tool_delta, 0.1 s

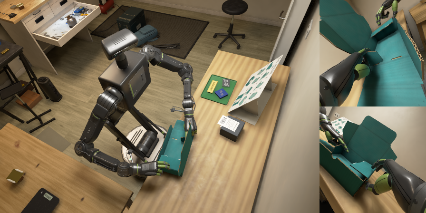R -117 1212 475, 59 81 7, 81 -59 2, 53, tips 23 27 123, 25 95 124, 3 95 124, -10 41 66, -21 39 59. L 51 1276 704, -1 92 -38, -4 38 92, 0, tips 20 -89 78, 37 -136 104, 6 -40 64, -10 -38 58, -22 -38 54. Base. Camera 2138, -8 79 60, 99 11 0

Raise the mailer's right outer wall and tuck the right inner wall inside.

R500500501500500500492t490510497i500500500m501501501l500501499 L500501503499500500500t499499499i489488487m500500500r500500500l500500500 B500500500
